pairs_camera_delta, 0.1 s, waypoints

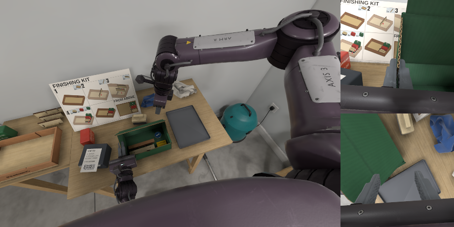R -52 -37 630, -18 45 87, 11 -87 48, 60. L -240 152 676, -30 -77 56, 95 -24 19, 2. Camera 1566, 0 -58 -81

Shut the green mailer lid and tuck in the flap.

R: position x=-84 y=+46 z=-25 rotation rx=-5.0 ry=-4.1 rz=-22.1 | L: position x=-1 y=+1 z=+0 rotation rx=+0.2 ry=+0.1 rz=-0.2 grip=-2
